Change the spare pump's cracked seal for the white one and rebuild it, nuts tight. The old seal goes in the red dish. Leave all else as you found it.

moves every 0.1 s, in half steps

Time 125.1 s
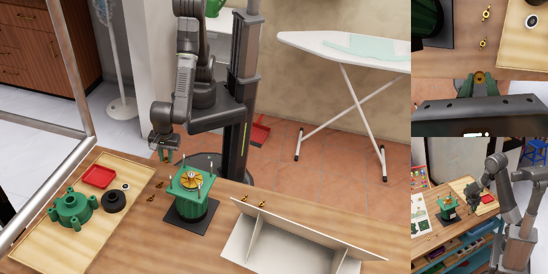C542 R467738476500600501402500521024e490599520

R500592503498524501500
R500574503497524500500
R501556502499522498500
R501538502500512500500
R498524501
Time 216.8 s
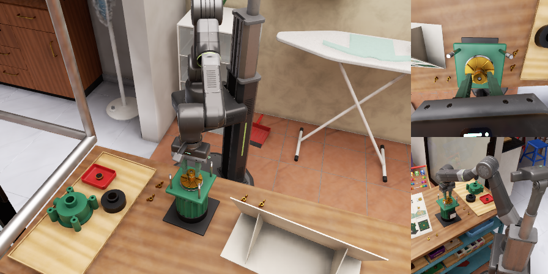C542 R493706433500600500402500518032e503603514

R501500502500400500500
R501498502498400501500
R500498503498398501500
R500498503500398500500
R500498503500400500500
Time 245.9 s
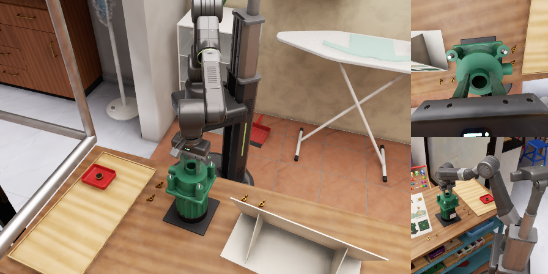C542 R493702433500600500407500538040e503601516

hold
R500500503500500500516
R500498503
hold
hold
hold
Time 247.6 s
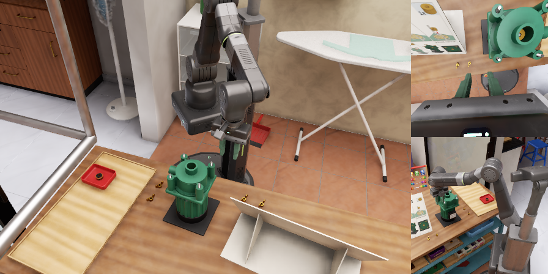C542 R525694442500600499407500538034e514596526

R580560523
R559580518
R540592513
R523600508
R512604506
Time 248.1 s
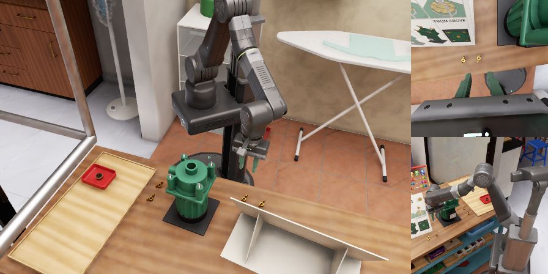C542 R541716446500600500407500538034e524603519

R504606505
R498602501
R498596501
R498578501
R497556502500500500500
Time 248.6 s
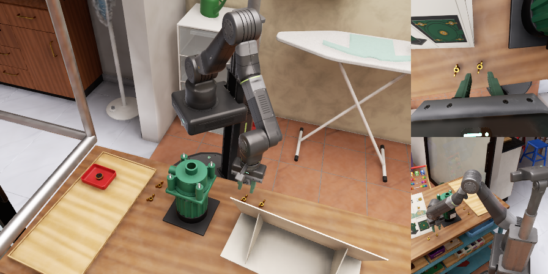C542 R542744447500600500407500538034e531615506

R497532502
hold
hold
hold
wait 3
R497500500
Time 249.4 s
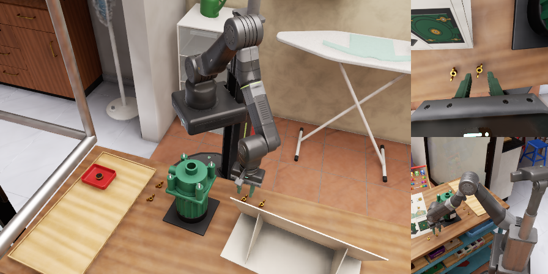C542 R541748447500600500407500538034e532617504

hold
hold
hold
R499518498500502500500
R499538498500504500500
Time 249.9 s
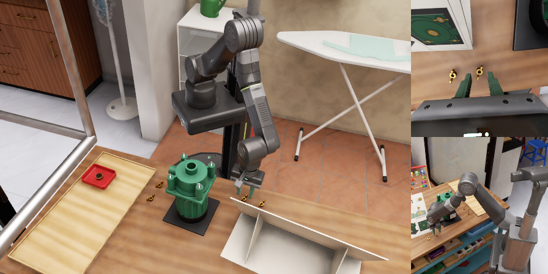C542 R541751446500600500408500539034e532618503

R497540500
R498530501500502500500
R498516501
hold
hold
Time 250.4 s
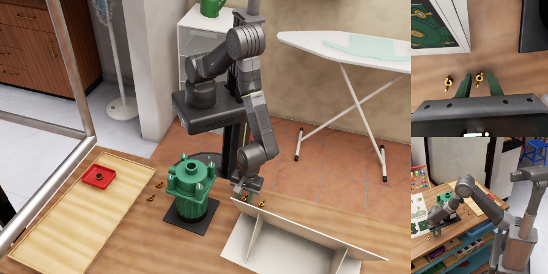C542 R541757446500600500408500540034e534623500

R498498501499500498466
hold
hold
hold
hold
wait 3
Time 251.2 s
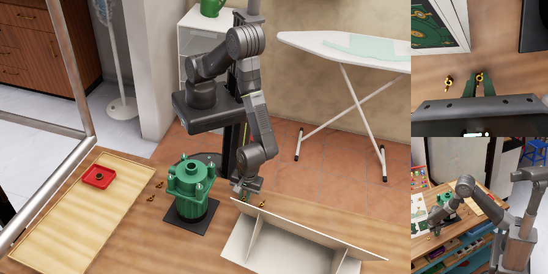C542 R541757446500600500408500540014e534623500

R498480501
R498458501
R498432501
R498412501
R498398501
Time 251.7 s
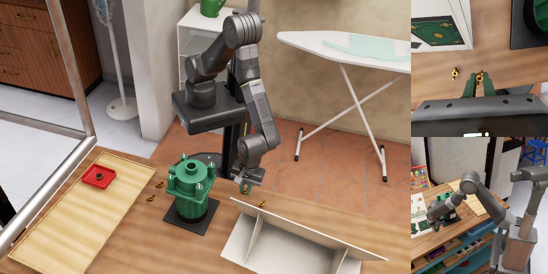C542 R541743446500600500408501540014e530614507

R498392501
R498390501
R496392501501498502500
R487394500
R478394497
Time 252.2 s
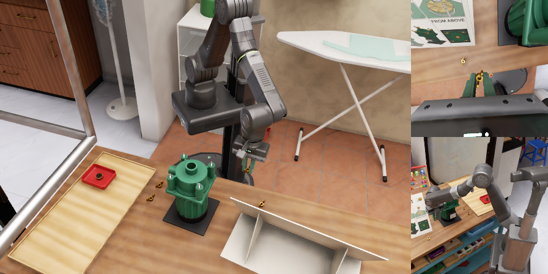C542 R540713446500600500408500539014e523602521

R460402493
R442414489
R422434486500498500500
R408456484
R402484483
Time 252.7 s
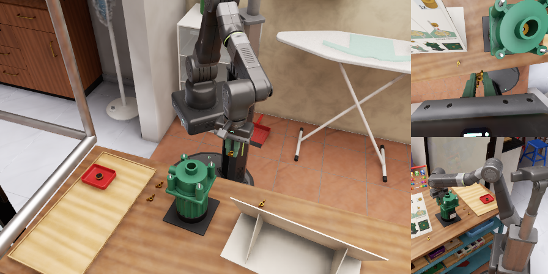C542 R522692442500600500408500538014e513596527

R411506485
R443522491
R475528496
R493520500
hold
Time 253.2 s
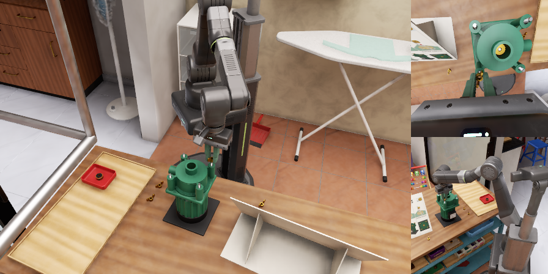C542 R509697440500600500408500538014e509597523

hold
hold
R500502503
R500506503
R500510503
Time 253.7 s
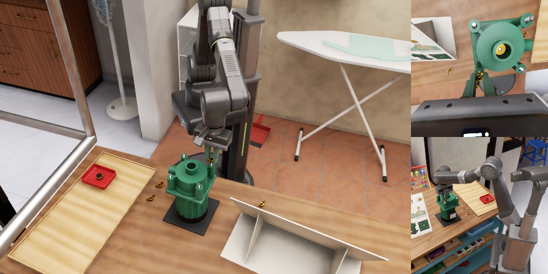C542 R509698440500600500408500538014e509597523

R500512500
R500512500
R500512503
R500508503
hold
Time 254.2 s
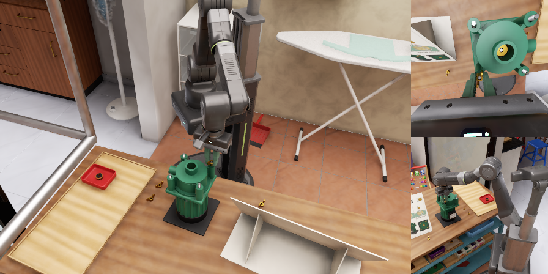C542 R509701440500600500408500538014e509598522

hold
R500502503499544498500
R500502503499590498500
R500502500500604500500
R500502500500606500500
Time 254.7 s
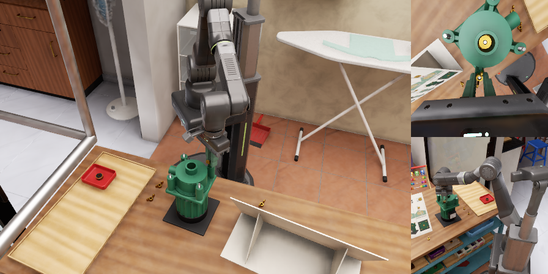C542 R509701440499600500448500586014e509598522

R500502500499608498500
R498502501499600498512
R498502501500562500500
hold
hold
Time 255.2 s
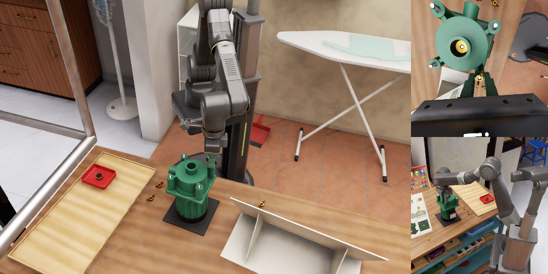C542 R509701440499600500504500600026e509598522

hold
R500498503
R500494503
R500474503
R496454498499498498474
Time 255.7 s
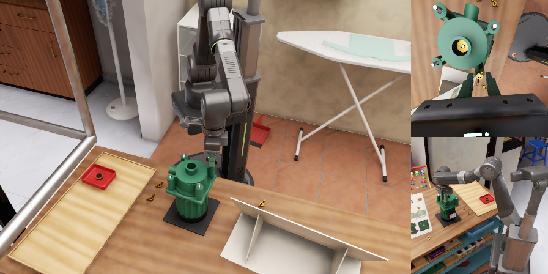C542 R509697440500600500503500600026e509598523

R479464488499486498500
R463486478500474500500
R472498483500480500500
R489500496
hold
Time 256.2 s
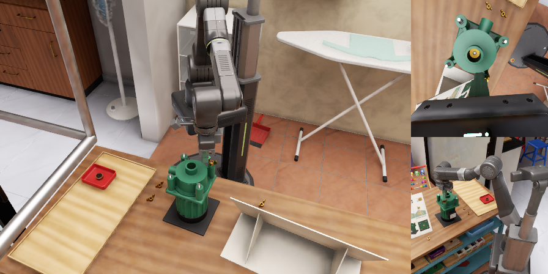C542 R504694436500600500490500600000e507598521

hold
hold
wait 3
R502498503
hold
R500500503
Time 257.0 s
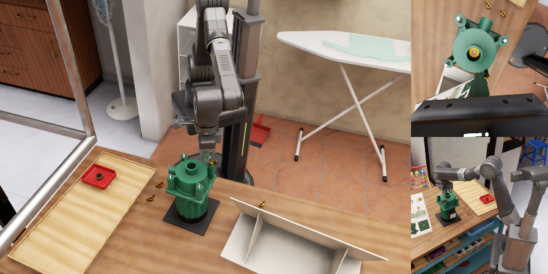C542 R504694436500600500490500600000e507598522

hold
hold
R498510501
R498522504
R495518524500496500500
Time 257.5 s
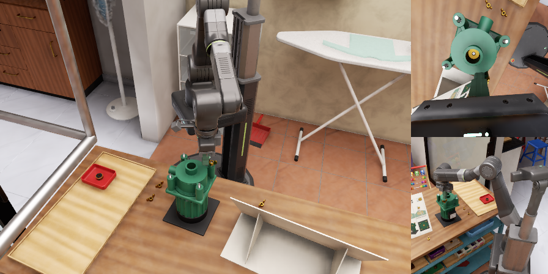C542 R504697436500600500490500600000e507599521

R496506541500492500500
R509498546500490500500
R526498541500490500500
R540500523500490500500
R545500503500490500500
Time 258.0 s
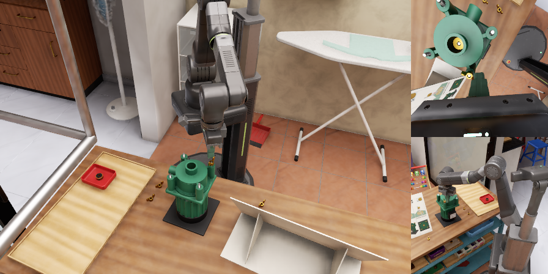C542 R508698446500600499481501598000e508595527

R542500486500490500500
R531498469500492500500
R513498458500492500500
R493500455500490500500
R472500463499490498500
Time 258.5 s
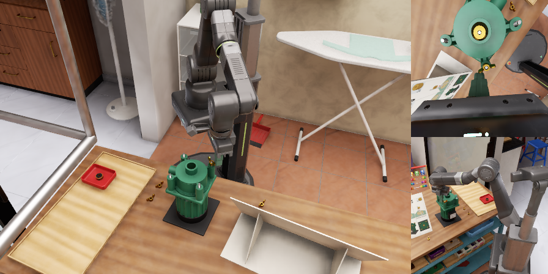C542 R514698436499600500472500596000e511599521

R459500479499490498500
R453498498500490500500
R454498515500490500500
R465500534498492501500
R482500546498492501500
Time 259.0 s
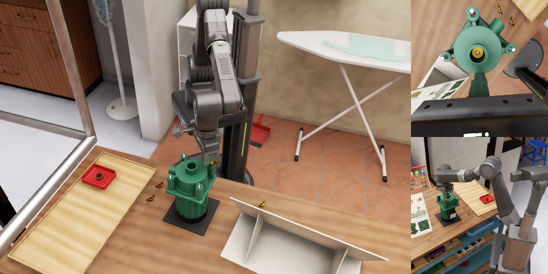C542 R504698439500600500463500593000e507598521

R505498549500490500500
R524498542500490500500
R539500525500490500500
R546498508502490499500
R544500489502490499500
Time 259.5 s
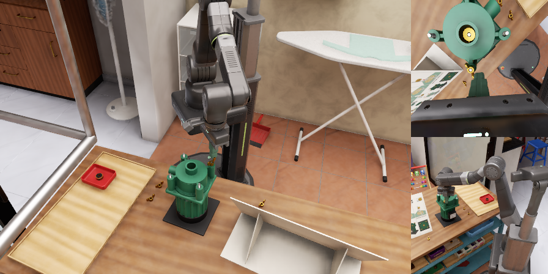C542 R512698445500600500455500589000e509595527

R534500472500490500500
R516500458500492500500
R498500454499492498500
R477500462499490498500
R462498476500490500500
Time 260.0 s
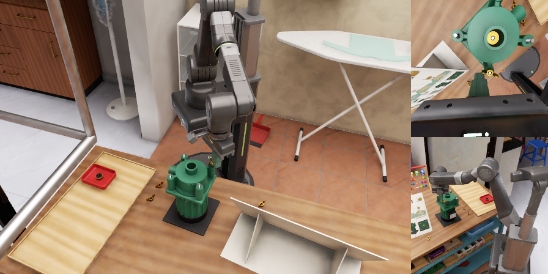C542 R512699435500600500447500585000e511600519

R452498493500490500500
R452498513500490500500
R464498532498492501500
R478498544498492501500
R499498548500490500500
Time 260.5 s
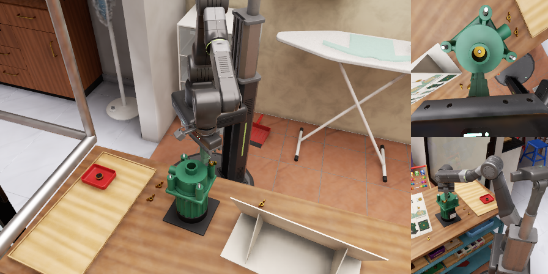C542 R503698441500600499440500580000e506597523

R520500543500490500500
R537500529500490500500
R546498515502490499500
R544500492503490500500
R537500472500490500500
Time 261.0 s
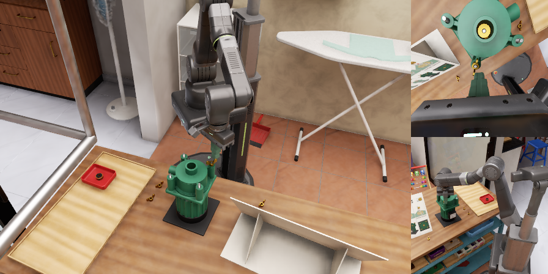C542 R513699444500600500432499574000e510596526

R520500460499492498500
R500500457500492500500
R478500461500490500500
R463500471499490498500
R454498489499490498500
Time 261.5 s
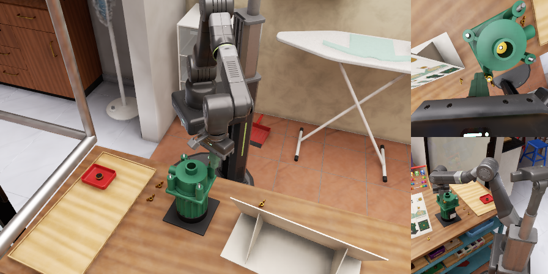C542 R510699434500600500426500567000e510600518

R453498511498490501500
R462498529498492501500
R474500542500492500500
R495500546500490500500
R517498545501490502500
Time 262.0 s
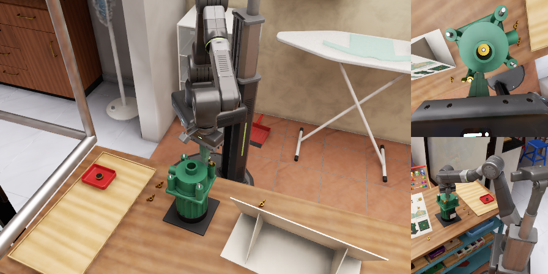C542 R504699443501600500420501560000e506597524

R534498532501490502500
R543498517500490500500
R545500496500490500500
R540500477500492500500
R524500462500492500500
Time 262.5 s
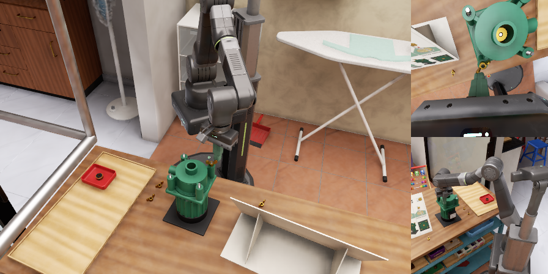C542 R515699442500600500415500553000e510597525

R505500456500490500500
R483500460499490498500
R469496468499492498500
R477486482
R493478500500498500534
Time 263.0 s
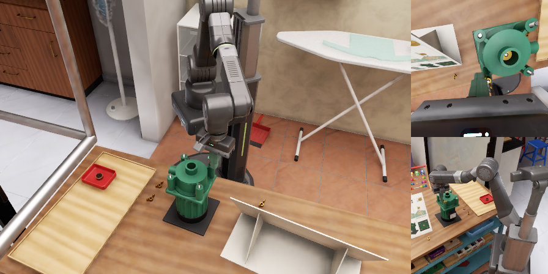C542 R511698434500600500412500547000e510600518

R493480528
R485490544
R488496531
R496500511
hold
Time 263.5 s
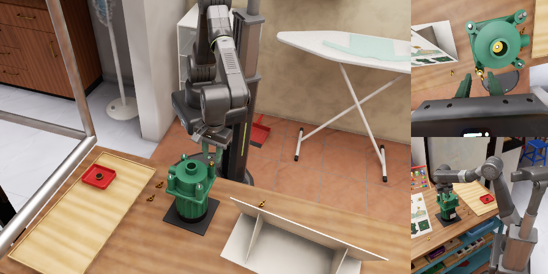C542 R509696440500600500412500547034e509597524

hold
hold
R500498503
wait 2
R498514501
R498528501
R498528501
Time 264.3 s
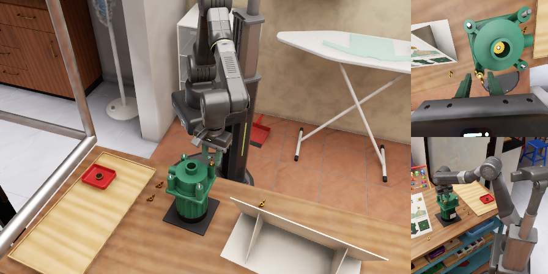C542 R509700440500600500412500547034e509598522

R500520503
R500512503
hold
hold
R500498503500500500466
hold
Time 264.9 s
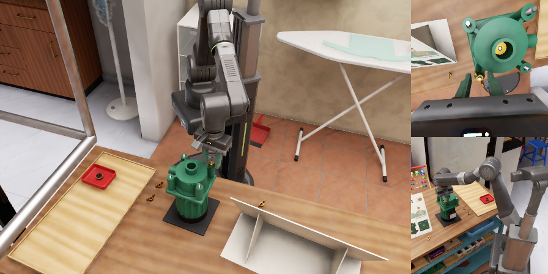C542 R509702440500600500412500547034e509598521

hold
hold
hold
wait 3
R498500501500532500500
R498500501500566500500
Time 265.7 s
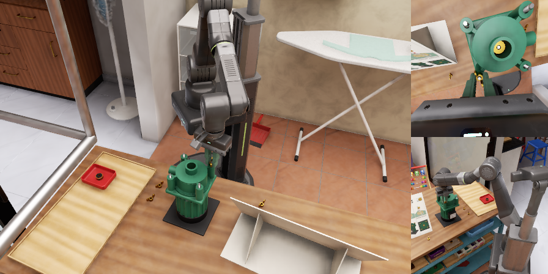C542 R509702440500600500417500555014e509598521

R498500501500576500500
R498498501500576500500
R498498501500576500500
R498498501500578500500
R498498501500578500500
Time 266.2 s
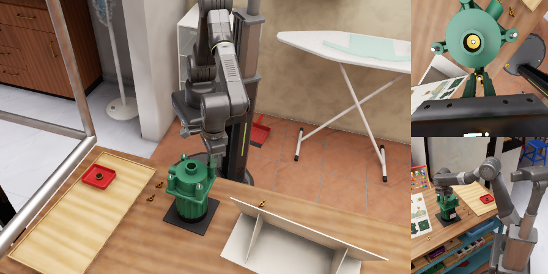C542 R509702440500600500476500597014e509598521

R498498501500576500500
R498498501500578500500
R500498503500574500500
R500498503500546500500
R500498503500518500500
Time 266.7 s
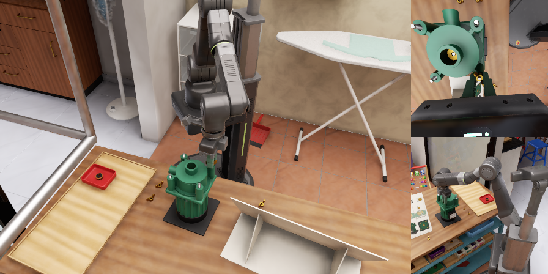C542 R509702440500600500536500593015e509598521

hold
hold
R500498503500506500526
hold
R500498503500504500500
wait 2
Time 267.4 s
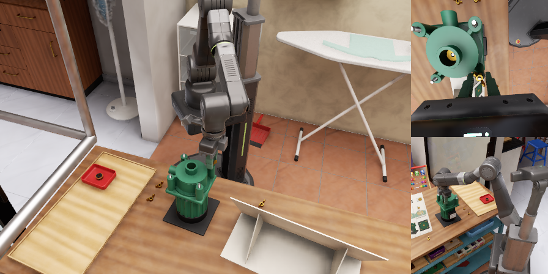C542 R509702440500600500538500593036e509598521

hold
R498488501
R498464501
R485452504500492500494
R459456506500476500500
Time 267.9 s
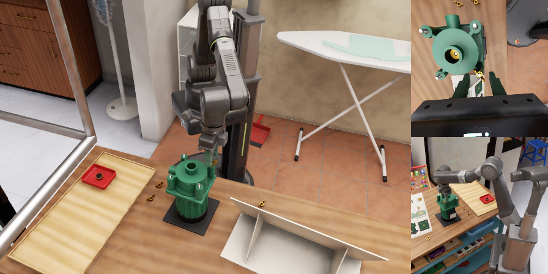C542 R508696440500600500536500593041e508597524

R433470508500466500500
R417488510500464500500
R410496510500464500500
R407498510500462500500
R407502510498462501500
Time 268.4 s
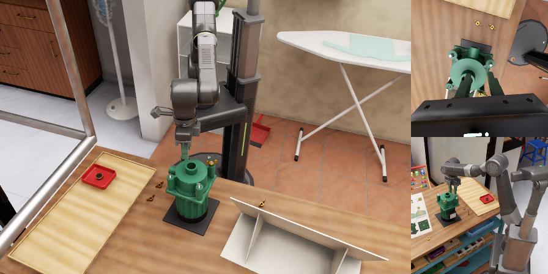C542 R486692442501600500502500600035e499595526

R407506510500464503500
R410514510501464502500
R416528511500464500500
R427548510500464500500
R440564507498462501500
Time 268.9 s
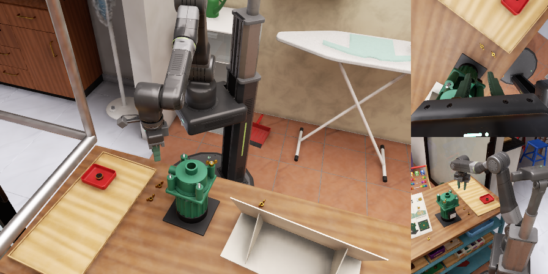C542 R462699445501600500468500595035e490598522

R454576505498462501500
R469582506500464503500
R481588504501464502500
R492590503500464500500
R497590502498464501500
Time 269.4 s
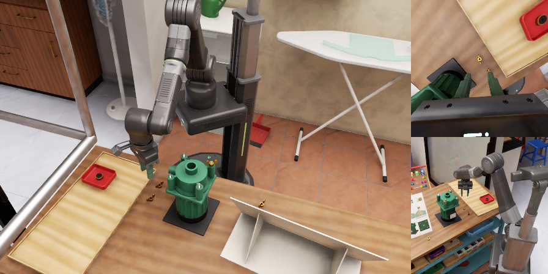C542 R454723445500600500436500577035e484606511

R500588503498464501500
R500584503500462500500
R500576503500462500500
R501562502498464501500
R501542502497464500500
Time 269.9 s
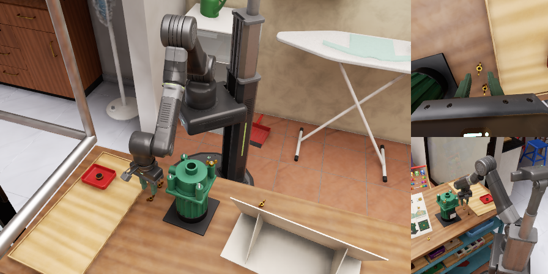C542 R454745445500600500413500549035e482616499

R501522504499472498500
R501508504500488500500
hold
hold
hold
hold
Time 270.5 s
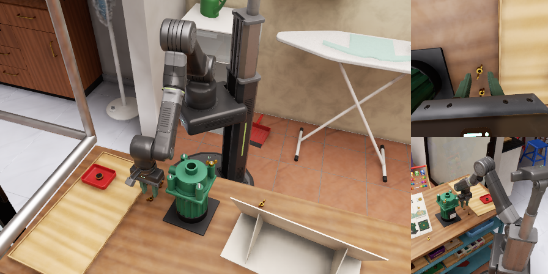C542 R454748445500600500407500538035e481618498

R500518500
R500536500
R498540501
R500532503
R500516503
